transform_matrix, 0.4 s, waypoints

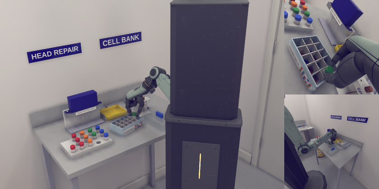R 343 388 70, -1 4 -100, -4 100 4, 9, tips 20 36 148, 21 74 150, 8 54 75, -14 51 68. Base. Camera -1081 -27 821, 89 23 -40, 23 -97 -4
matrix: -0.999 -0.038 -0.014 0.343 -0.038 0.998 0.042 0.388 0.013 0.043 -0.999 0.070; gripper: 0.009; thumb: 0.020 0.036 0.148; index: 0.021 0.074 0.150; middle: 0.008 0.054 0.075; ring: -0.014 0.051 0.068
base: 0.000 0.000 0.000

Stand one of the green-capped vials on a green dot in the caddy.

matrix: -0.999 -0.030 -0.013 0.343 -0.031 0.999 0.042 0.388 0.012 0.043 -0.999 0.069; gripper: 0.016; thumb: 0.019 0.030 0.148; index: 0.020 0.081 0.150; middle: 0.008 0.053 0.077
